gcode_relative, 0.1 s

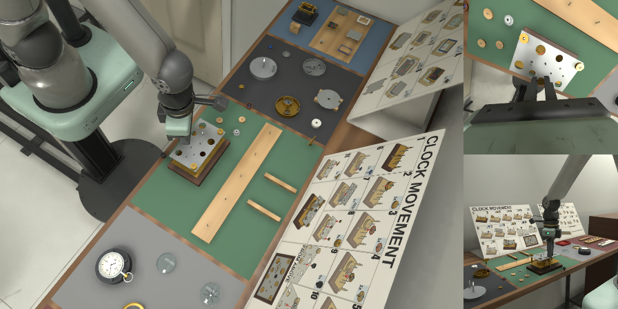R 403 39 927, 0 0 -100, 51 -86 0, 14. Base. Camera 693 -234 1586, -23 39 -89, 85 53 1

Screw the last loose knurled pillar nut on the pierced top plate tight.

G91 G1 X0.0 Y0.0 Z0.0 A0.0 B0.0 C0.0 S28.6
